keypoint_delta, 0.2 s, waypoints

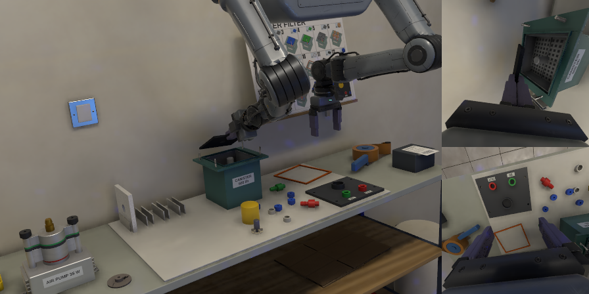R 330 413 1569, 0 100 0, -86 0 -52, 94. L -1 388 1517, -46 47 75, 17 88 -45, 6. Base. Camera 651, -3 27 96, 100 9 0

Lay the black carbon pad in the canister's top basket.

R500500500 L519528509497482510497488502 B500500500
